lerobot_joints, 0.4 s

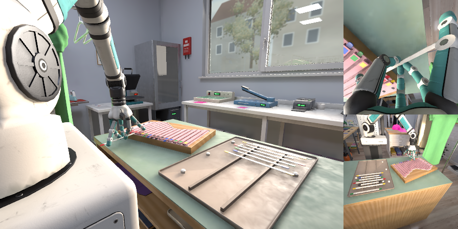R joints -56 43 90 -2 44 -50, 405 494 41, 5 1 -100, -30 95 0, 10, tips 0 -13 147, 106 -34 135, 8 10 147, -7 10 147, -105 -34 136. Torso joints 706. Base. Camera 100 -234 299, 62 75 -21, 77 -64 -2
{"j1.pos": -55.7, "j2.pos": 43.3, "j3.pos": 90.2, "j4.pos": -2.4, "j5.pos": 44.3, "j6.pos": -50.2, "grip.pos": 6, "thumb_x.pos": 0.0, "thumb_y.pos": -13.0, "thumb_z.pos": 147.0, "index_x.pos": 105.7, "index_y.pos": -34.1, "index_z.pos": 135.0, "middle_x.pos": 8.1, "middle_y.pos": 10.3, "middle_z.pos": 146.7, "ring_x.pos": -7.2, "ring_y.pos": 10.0, "ring_z.pos": 147.3, "little_x.pos": -105.0, "little_y.pos": -34.0, "little_z.pos": 136.1, "t1.pos": 706.4, "forward.pos": 0.0, "left.pos": 0.0, "turn_left.pos": 0.0}

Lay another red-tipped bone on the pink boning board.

{"j1.pos": -53.4, "j2.pos": 47.1, "j3.pos": 83.2, "j4.pos": -2.2, "j5.pos": 47.3, "j6.pos": -52.6, "grip.pos": 0, "thumb_x.pos": 0.0, "thumb_y.pos": -10.4, "thumb_z.pos": 145.4, "index_x.pos": 105.5, "index_y.pos": -33.9, "index_z.pos": 135.2, "middle_x.pos": 7.6, "middle_y.pos": 8.3, "middle_z.pos": 145.8, "ring_x.pos": -6.0, "ring_y.pos": 7.8, "ring_z.pos": 146.2, "little_x.pos": -108.2, "little_y.pos": -35.2, "little_z.pos": 133.2, "t1.pos": 706.4, "forward.pos": -0.1, "left.pos": 0.2, "turn_left.pos": 0.0}
